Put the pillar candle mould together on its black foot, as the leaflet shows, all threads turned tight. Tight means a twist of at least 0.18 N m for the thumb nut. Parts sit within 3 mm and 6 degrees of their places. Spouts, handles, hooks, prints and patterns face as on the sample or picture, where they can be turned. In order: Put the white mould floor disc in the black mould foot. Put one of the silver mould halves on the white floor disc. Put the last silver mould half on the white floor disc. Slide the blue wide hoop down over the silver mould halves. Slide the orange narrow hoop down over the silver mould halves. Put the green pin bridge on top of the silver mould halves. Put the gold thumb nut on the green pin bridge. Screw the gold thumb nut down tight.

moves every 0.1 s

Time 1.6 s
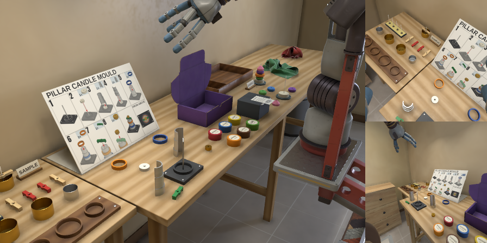C526 R492549494421561496484486598126t518426647i518574647m482574647r482426647e625505539

hold
R499502501
R497511504500500497500
R492525509500499494500
R488538514499499491500
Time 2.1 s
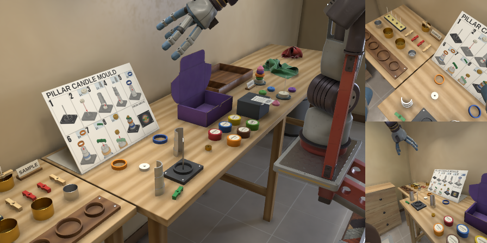C526 R489557496424565495483487598126t518426647i518574647m482574647r482426647e623505538

R486547521498499489500
R485552525496499489500
R485552529495500490500
R487547529495501492500
R490539526496502494500
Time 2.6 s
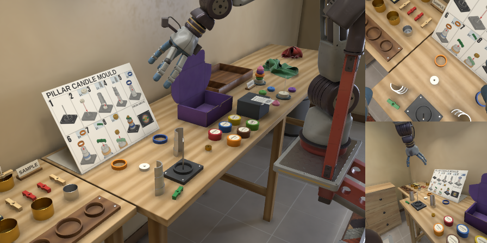C526 R482583509437577490481497598126t518426647i518574647m482574647r482426647e610506536

R493527520497502496500
R496515513
R498505505
R500501501500500500500
hold
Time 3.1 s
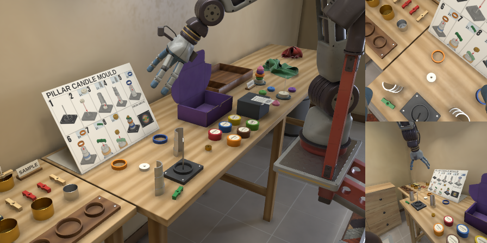C526 R480589514439579489482500598126t518426647i518574647m482574647r482426647e605507536

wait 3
R501500501 B500501500
R502500502 B500503500
R502500503 B500504500
R502500504 B500505500
R503500505 B500506500
